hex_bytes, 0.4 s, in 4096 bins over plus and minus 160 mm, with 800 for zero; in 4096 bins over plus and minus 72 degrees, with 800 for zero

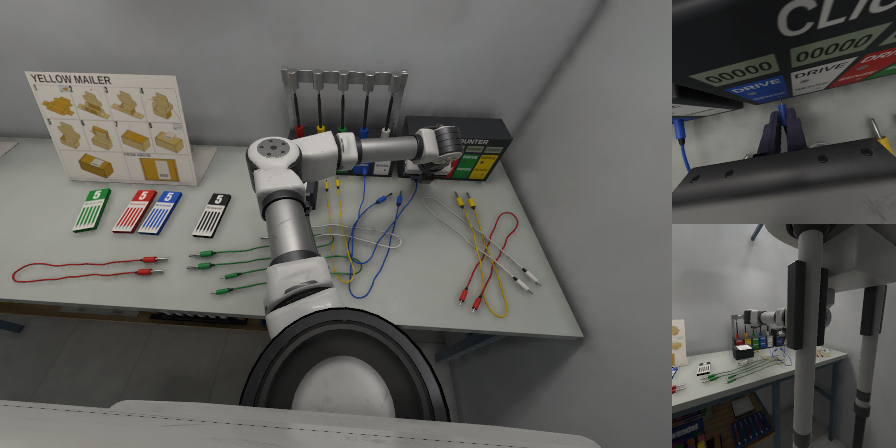R 245 537 568, 5 87 49, 100 -1 -7, 10. Base. Head 4 54. Camera 579, 0 81 59, 100 0 0

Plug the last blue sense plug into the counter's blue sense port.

8E380489180082E7F4FFF7FB801800800800
